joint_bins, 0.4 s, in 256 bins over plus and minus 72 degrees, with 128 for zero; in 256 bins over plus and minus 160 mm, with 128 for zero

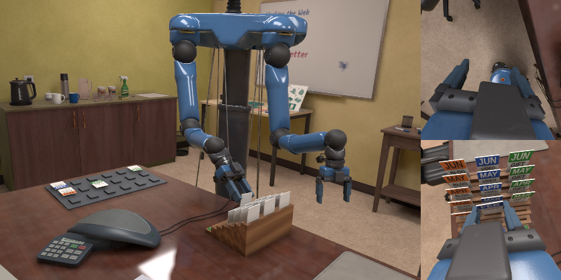R joints -35 15 83 19 -47 -31, 554 186 120, 48 63 -60, 84 -53 11, 53. L joints 42 6 104 0 -104 -20, 384 490 87, 7 7 -99, 38 -93 -4, 94. Torso joints 678. Base. Camera 1621 357 598, -93 -26 -25, -28 96 3

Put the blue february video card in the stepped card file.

128 128 127 128 129 128 131 128 128 128 128 128 128 255 128 128 128 128
